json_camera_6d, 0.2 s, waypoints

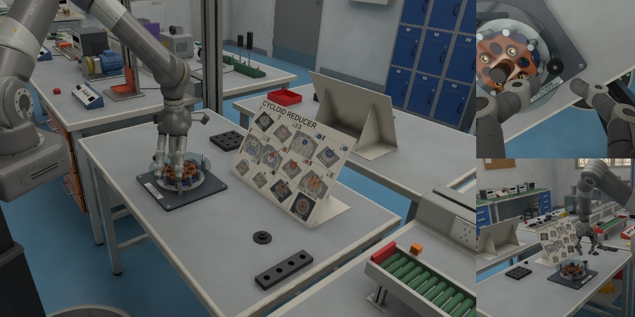R -191 1 1162, -2 87 49, -7 49 -87, 36, tips 0 -31 175, 30 124 157, 0 28 178, -30 125 157. Base. Camera 722, 2 -87 -48
{"arm": {"position": [-0.191, 0.001, 1.162], "rotation": [0.997, 0.055, -0.051, -0.072, 0.486, -0.871], "gripper": 0.036, "thumb": [0.000, -0.031, 0.175], "index": [0.030, 0.124, 0.157], "middle": [0.000, 0.028, 0.178], "ring": [-0.030, 0.125, 0.157]}, "base": [0.000, 0.000, 0.000]}

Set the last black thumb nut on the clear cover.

{"arm": {"position": [-0.191, 0.002, 1.162], "rotation": [0.998, 0.043, -0.043, -0.059, 0.483, -0.874], "gripper": 0.036, "thumb": [0.000, -0.030, 0.175], "index": [0.030, 0.124, 0.158], "middle": [0.000, 0.028, 0.178], "ring": [-0.030, 0.124, 0.157]}, "base": [0.015, 0.000, -0.001]}
